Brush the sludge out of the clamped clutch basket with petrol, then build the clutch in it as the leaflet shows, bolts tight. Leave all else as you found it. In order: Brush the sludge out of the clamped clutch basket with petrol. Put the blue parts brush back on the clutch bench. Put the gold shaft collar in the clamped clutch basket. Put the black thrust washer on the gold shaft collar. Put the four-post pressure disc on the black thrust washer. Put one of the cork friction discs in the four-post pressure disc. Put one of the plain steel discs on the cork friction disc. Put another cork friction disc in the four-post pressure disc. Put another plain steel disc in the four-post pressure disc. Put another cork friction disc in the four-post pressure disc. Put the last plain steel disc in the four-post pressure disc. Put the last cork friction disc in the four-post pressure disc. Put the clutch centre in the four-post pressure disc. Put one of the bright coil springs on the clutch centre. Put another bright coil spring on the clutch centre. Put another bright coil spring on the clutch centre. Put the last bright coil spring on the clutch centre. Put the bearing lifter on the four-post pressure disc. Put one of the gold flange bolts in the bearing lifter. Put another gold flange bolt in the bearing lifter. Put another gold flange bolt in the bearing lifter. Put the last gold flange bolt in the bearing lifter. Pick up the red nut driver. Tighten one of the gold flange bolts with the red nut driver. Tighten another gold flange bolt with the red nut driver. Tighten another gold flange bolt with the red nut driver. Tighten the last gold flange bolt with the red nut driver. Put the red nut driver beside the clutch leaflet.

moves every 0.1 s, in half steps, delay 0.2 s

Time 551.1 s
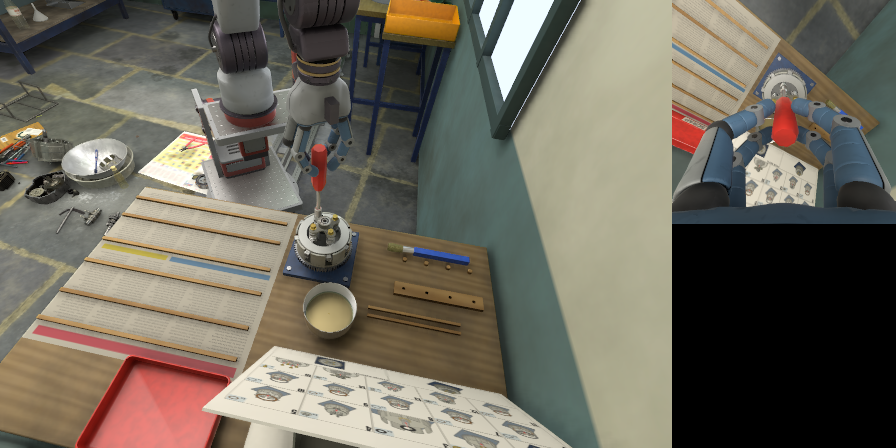C551 R495595362501600500583499556017t518483647i518516646m482516646r482483646e456500441

R500500500498380501500
R500500500498382501500
R500500500500416500500
R500500500500464500500
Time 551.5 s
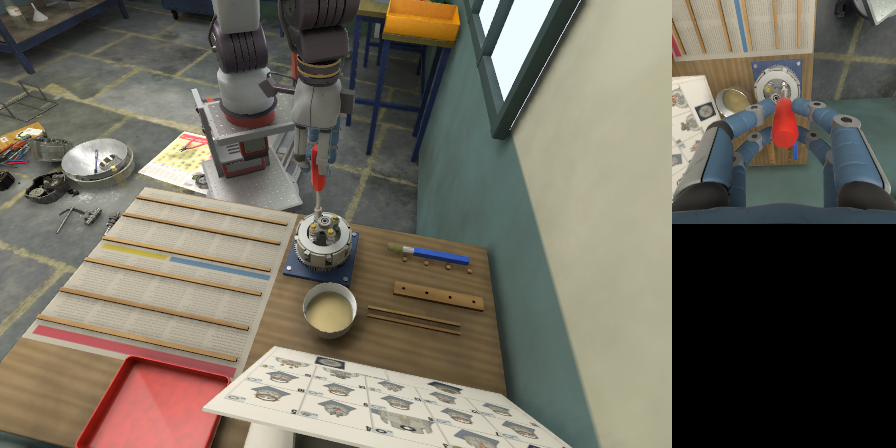C551 R495596362500600500509500600017t518483647i518516646m482516646r482483646e456500441

hold
hold
Rt500502500i500498500m500498500r500502500
Rt500505500i500495500m500495500r500504500
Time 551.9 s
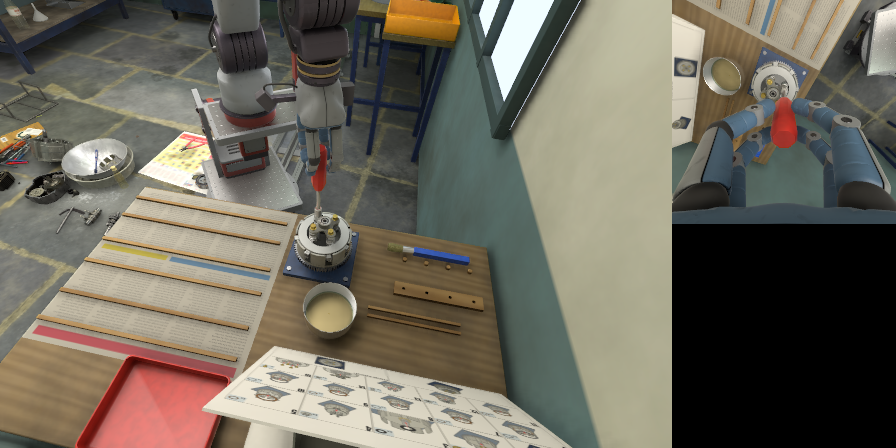C551 R495596362500600500472500596017t518483647i518516646m482516646r482483646e456500441

Rr500504500
Rt500505500i500495500m500495500r500504500
Rt500501500i500499500m500499500r500501500
Rt500509496i500487495m500487495r500513495
R500500500500502500500t500516492i500478488m500477488r500523489
R500500500500510500500t500516492i500477488m500477488r500523488
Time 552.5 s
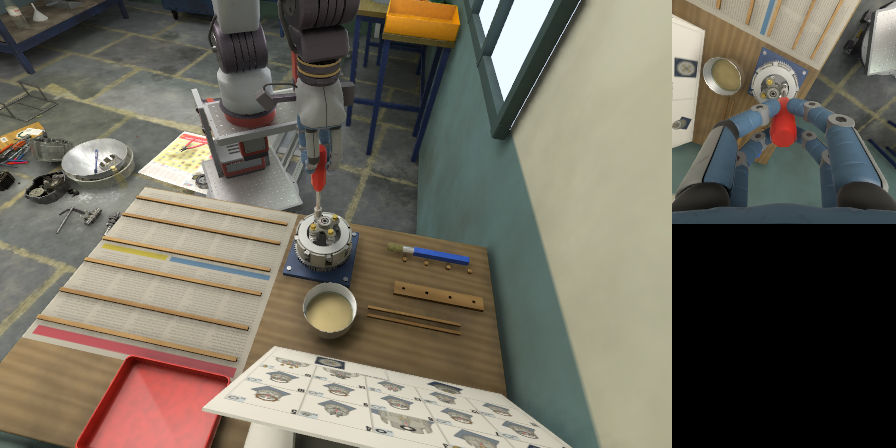C551 R495596362500600500472500596006t518489647i518511646m482511647r482487646e456500441

R500500500500520500500t500512494i500482491m500482490r500518491
R500500500500536500500t499510495i500484492m500485492r500516492
R500500500502558499500t499509496i500486493m500486493r500514493
R500500500502586499500t499508496i500487494m500487494r500513494
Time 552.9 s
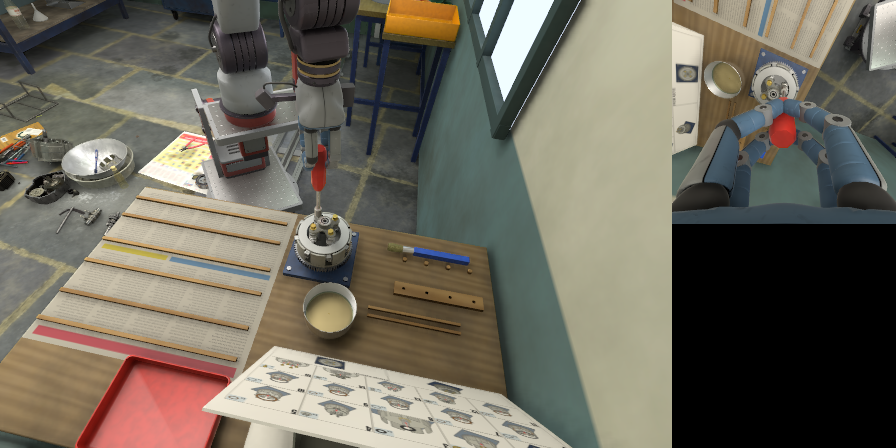C551 R495596362500600500479500598000t519494644i518505644m482505644r482493644e456500441

R500500500500606500500t499508497i500488495m500488495r500512495
R500500500500614500500t499507497i500489495m500489495r500511495
R500500500502616499500i500490496m500490496r500510496
R500500500502618499500t500506498i500492497m500492497r500508497
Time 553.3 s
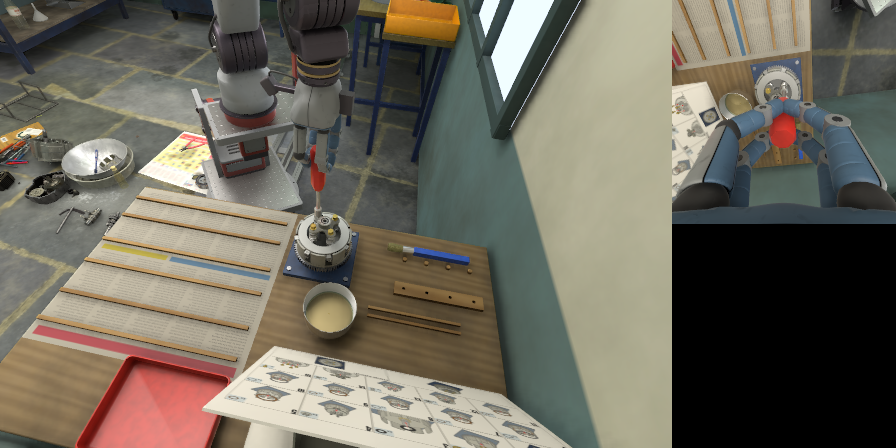C551 R495596362500600500528500596000t519494645i518505644m482505644r482493644e456500441

R500500500502618499500t500504499i500494498m500494498r500506498
R500500500502616499500t500503499i500495498m500496498r500505498
R500500500502616499500t499501499i500497499m500498499r500503499
R500500500500616500500t499500500i500499500m500499500r500502500
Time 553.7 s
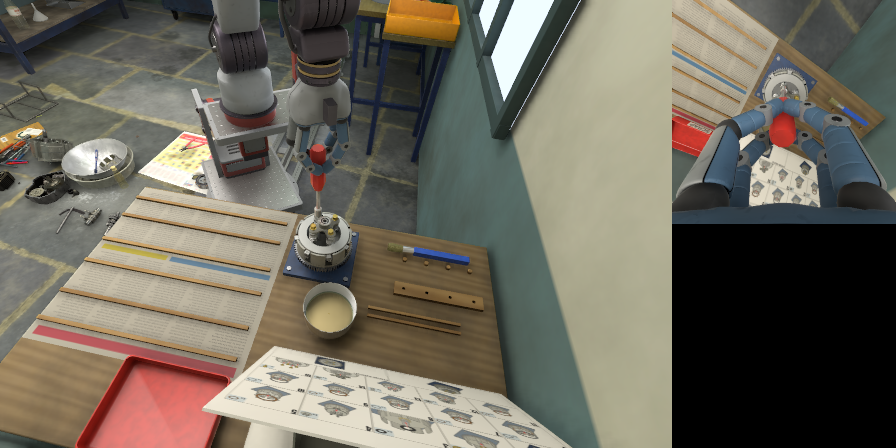C551 R495596362500600500595500530000t519493645i518506645m482506645r482493645e456500441

R500500500500618500500t499500500m500499500r500501500
R500502500502618499500t499500500i500501500m500501500r500501500
R500502500502616499500t499500500r500499500
R500500500502616499500t500499500m500501500
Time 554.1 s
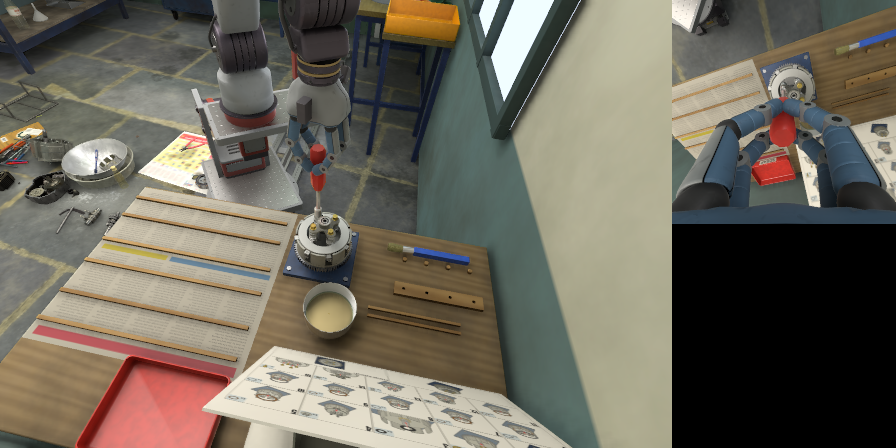C551 R495596362500600500585500447000t519492646i518506646m482506646r482492646e456500441

R500500500500618500500i500501501
R500500500500618500500m500501501
R500500500502616499500t499500500i500499500m500500501r500501500
R500502500502616499500t499501500m500499500
